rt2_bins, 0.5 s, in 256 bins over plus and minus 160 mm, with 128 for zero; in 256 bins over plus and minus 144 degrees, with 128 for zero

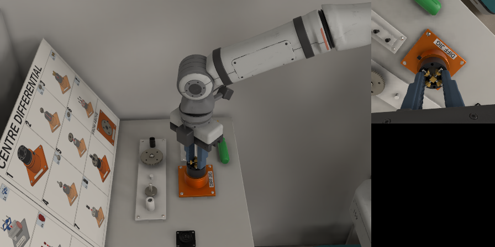R 582 -34 75, 0 0 -100, -73 68 0, 24. Base. Camera 595 675 794, 1 -76 -65, -100 0 -2

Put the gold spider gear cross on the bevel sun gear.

0 128 128 127 128 128 128 165 128 128 128
